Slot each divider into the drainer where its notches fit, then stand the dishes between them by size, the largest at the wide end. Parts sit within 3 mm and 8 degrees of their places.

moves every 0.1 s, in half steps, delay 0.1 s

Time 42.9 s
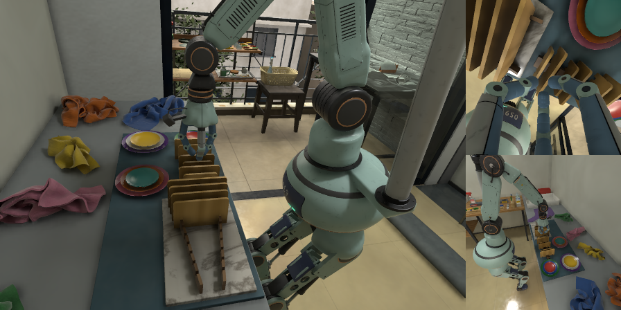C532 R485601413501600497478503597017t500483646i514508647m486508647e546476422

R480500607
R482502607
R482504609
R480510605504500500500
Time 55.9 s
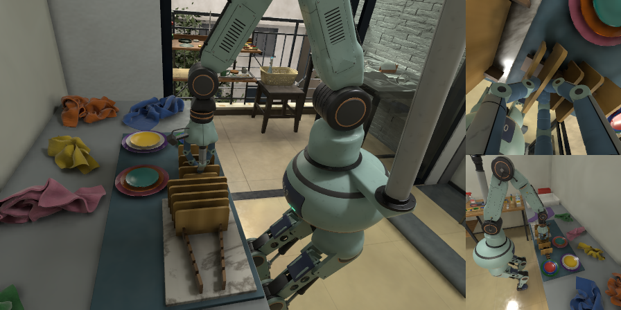C532 R486616415500600500478500598001t500487646i506504645m495504645e535481421

R502438500502500500500
R500420498506500500500
R503410486508500501500
R504410468510500501500
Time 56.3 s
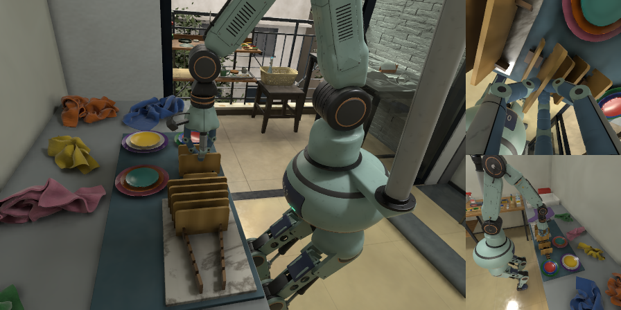C532 R486603415499600502478498598001t500487646i506504645m495504645e546476422

R509436436512500503500
R513464409514500503500
R516486397512498501500
R516496393512498501500
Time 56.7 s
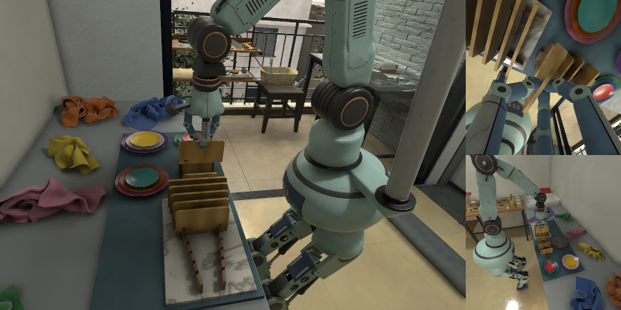C532 R488589403497599511478489597001t500487646i506504645m495504645e555474422

R516502393510500503500
R516504393510500503500
R516504393510500501500
R516506395508500501500
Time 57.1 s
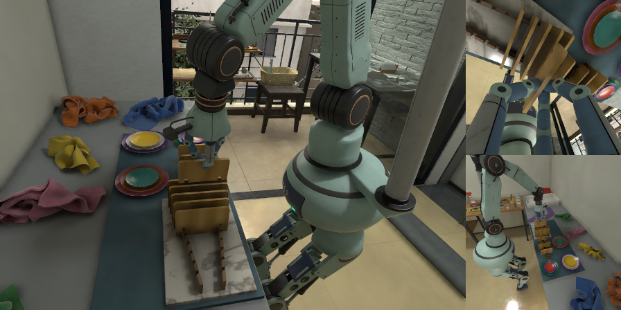C532 R492588379495598520477479595001t500487646i506504645m495504645e549476413

R513514399506500500500
R513526411506500500500
R508548448
R503566486
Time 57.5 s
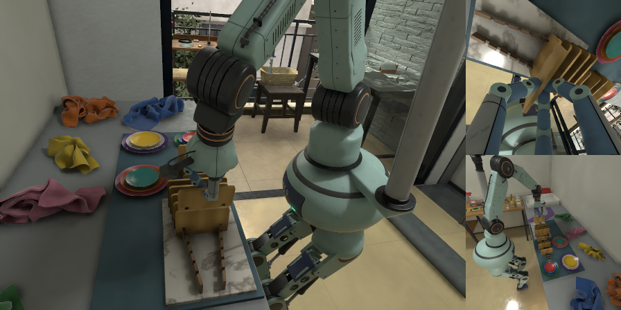C532 R495590360495596526478474594001t500487646i506504645m495504645e543482399

R500562504
R498548506
R500526504
hold
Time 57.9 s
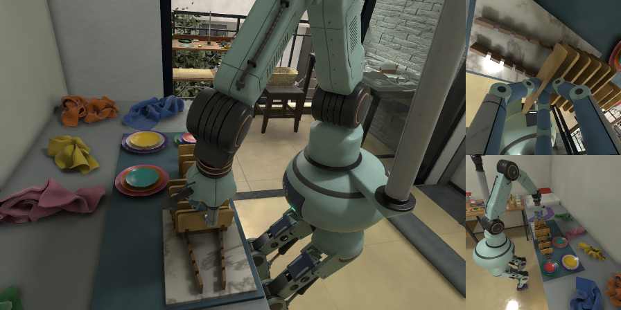C532 R496603356495596527478473594001t500487646i506504645m495504645e538487393

hold
hold
hold
R500502500502500502500
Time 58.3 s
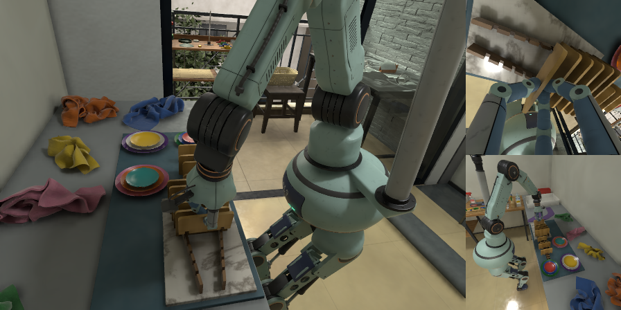C532 R496605356495596526478473594001t500487646i506504645m495504645e538487393

R500506500500500504500
R500508502500500504500
R500508504
R500508502
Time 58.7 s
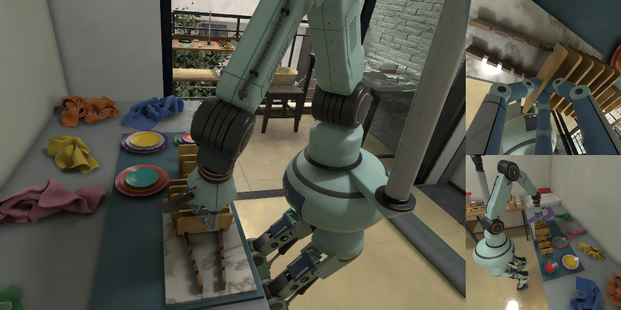C532 R496606357492596527478472594001t500487646i506504645m495504645e538487393

R500508502
R500508504
R498508504
R498508502
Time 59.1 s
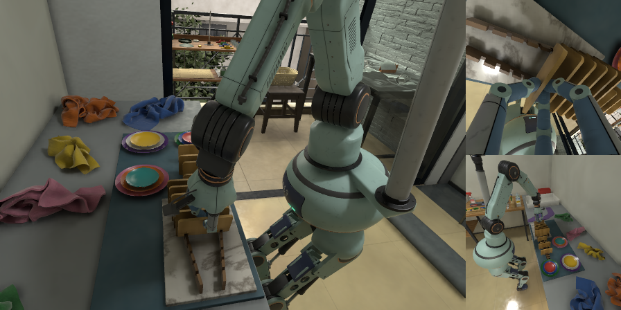C532 R496608357492596527478472594001t500487646i506504645m495504645e537488392

R500510502
R500508500
R500504496
R502502494
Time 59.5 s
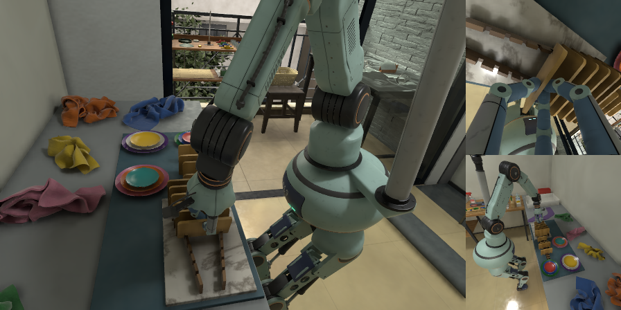C532 R496610358492596527478472594001t500487646i506504645m495504645e536488392

R502502494
R500502498496500500500
R498502506488500499500
R497500512484500497500
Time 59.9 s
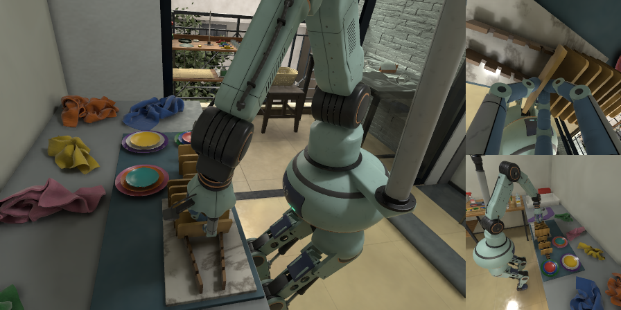C532 R496610357492597525478474594002t500487646i506504645m495504645e536488392

R499500514482500495500
R499502514480500495500
R497502514480500497500
R497504512482500497500
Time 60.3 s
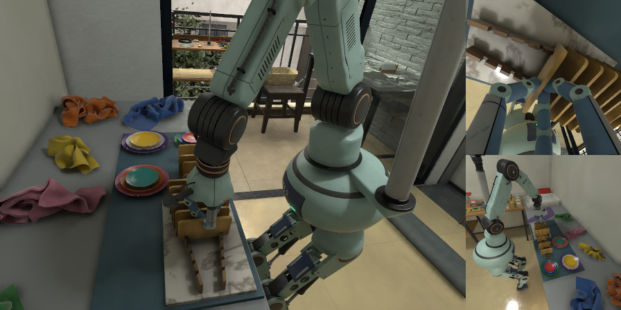C532 R495611359496599511478488597001t500487646i506504645m495504645e537485398

R497504510482500495500
R497504512482500495500
R499506510486500497500
R500508504
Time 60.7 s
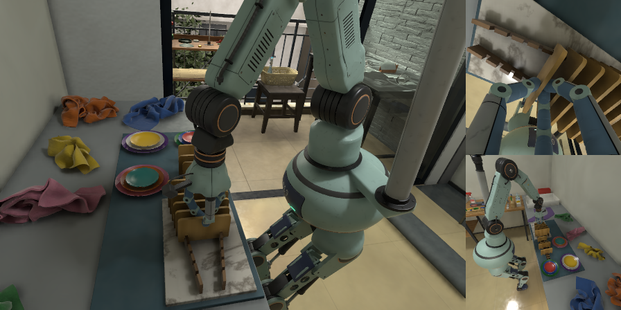C532 R495612362499600498477502597001t500487646i506504645m495504645e537484402

R500508500t500508496i491494494m509494494
R500506496t500501500i499500500m501500500
Rt500498500i502501500m498501500
Rt500498500i502501500m498501500
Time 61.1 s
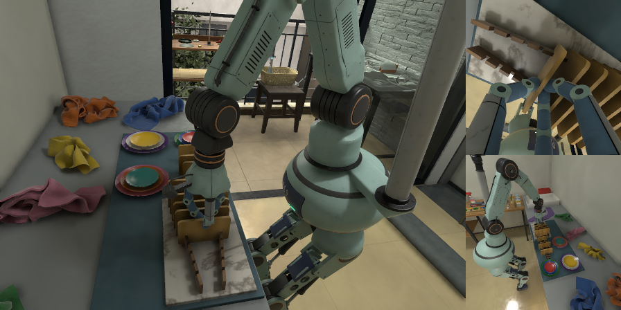C532 R495613361499600497477503597003t500486647i506504645m494504646e537484403

hold
hold
hold
R502478500t500498500i502501500m498501500
R502454504
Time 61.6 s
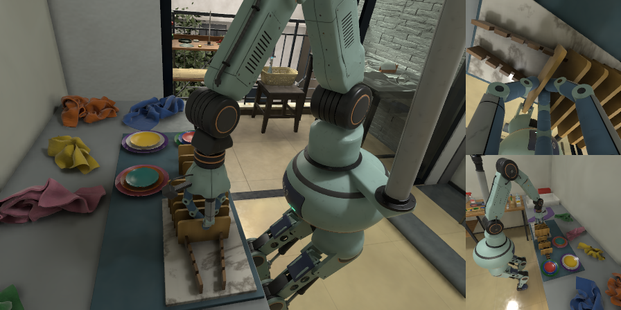C532 R495613361499600497477503597007t500484647i508506645m493506646e537484403

R497436516i503501500m497501500
R494432534t500501500i504502501m495502501
R489452563
R485478589502500500500i503501501
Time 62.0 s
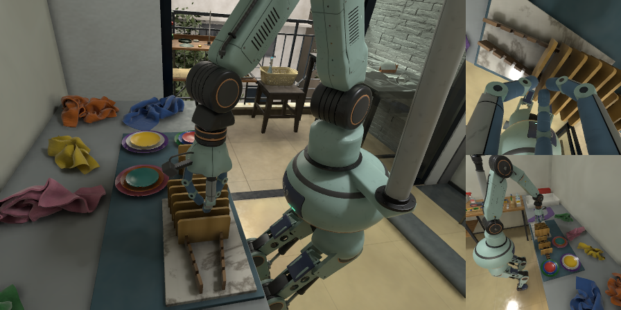C532 R494600365499600496478503597013t500483647i511507646m490507646e544479409

R483492601m498501500
R482498603504500498500
R485500601m499500500
R483502601
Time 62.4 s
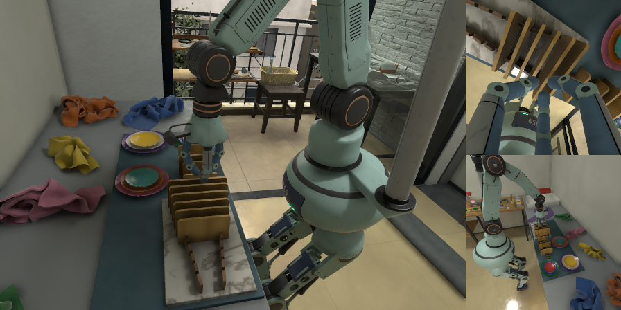C532 R491597386499600497478503597016t500484647i514508646m486508646e548476417

R483502601
R483502601504502500500
R483504601
R483512599504500500500
